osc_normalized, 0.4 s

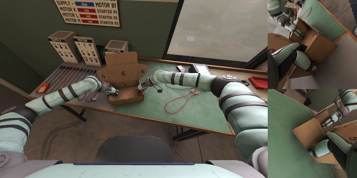R 491 -50 868, 24 5 -97, -19 98 0, 3, tips 12 32 103, 17 48 104, 3 48 103. L 452 156 876, 19 8 -98, -20 98 4, 30, tips 13 -19 104, 18 -63 105, 3 -62 105. Base. Head 0 50. Camera 99 1 1431, 59 0 -81, 0 -100 0

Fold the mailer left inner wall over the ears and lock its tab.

[0.000, 0.000, 0.000, 0.000, 0.000, 0.000, 1.00, 0.000, 0.000, 0.000, 0.000, 0.000, 0.000, 0.000, 0.000, 0.000, -0.005, 0.029, -0.012, 0.015, -0.003, 0.008, 0.93, 0.013, -0.116, -0.036, -0.006, 0.107, -0.029, -0.001, 0.059, -0.016, 0.000, 0.000, 0.000, 0.000, 0.000]
